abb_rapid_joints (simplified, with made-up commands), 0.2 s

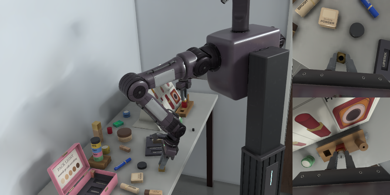R joints 33 -10 -17 58 26 -93 155, 594 -77 90, 0 0 -100, 33 -95 0, 21. L joints 14 88 -96 128 6 -61 -31, 159 384 30, 17 36 -92, 90 -43 0, 24. Torso joints 836. Base. Camera -933 1017 971, 80 -43 -42, -50 -86 -9
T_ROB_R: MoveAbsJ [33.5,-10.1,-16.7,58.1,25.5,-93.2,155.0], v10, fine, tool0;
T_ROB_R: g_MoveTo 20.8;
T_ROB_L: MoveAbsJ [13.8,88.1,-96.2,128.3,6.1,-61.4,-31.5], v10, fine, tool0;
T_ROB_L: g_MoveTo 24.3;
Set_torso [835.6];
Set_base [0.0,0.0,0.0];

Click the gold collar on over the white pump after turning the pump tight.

T_ROB_R: MoveAbsJ [35.3,-11.9,-18.3,54.7,42.5,-91.7,159.1], v80, fine, tool0;
T_ROB_R: g_MoveTo 14.0;
T_ROB_L: MoveAbsJ [13.8,88.0,-96.2,128.1,5.8,-61.4,-31.2], v10, fine, tool0;
T_ROB_L: g_MoveTo 0.0;
Set_base [-0.1,-0.1,0.0];
